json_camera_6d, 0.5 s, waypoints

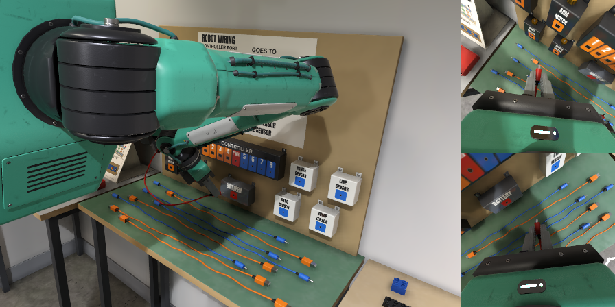R -48 108 964, 48 70 53, 45 32 -83, 11. L -231 -19 1074, 10 57 81, 97 13 -21, 11. Base. Camera 1385, 5 -94 -35
{"right": {"position": [-0.048, 0.108, 0.964], "rotation": [0.754, -0.635, 0.168, 0.453, 0.317, -0.833], "gripper": 0.011}, "left": {"position": [-0.231, -0.019, 1.074], "rotation": [0.229, -0.809, 0.542, 0.968, 0.132, -0.212], "gripper": 0.011}, "base": [0.000, 0.000, 0.000]}

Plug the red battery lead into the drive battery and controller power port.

{"right": {"position": [-0.047, 0.133, 1.028], "rotation": [0.578, -0.718, 0.387, 0.738, 0.258, -0.623], "gripper": 0.000}, "left": {"position": [-0.200, -0.032, 1.064], "rotation": [0.492, -0.754, 0.436, 0.822, 0.238, -0.516], "gripper": 0.000}, "base": [0.000, 0.000, 0.000]}
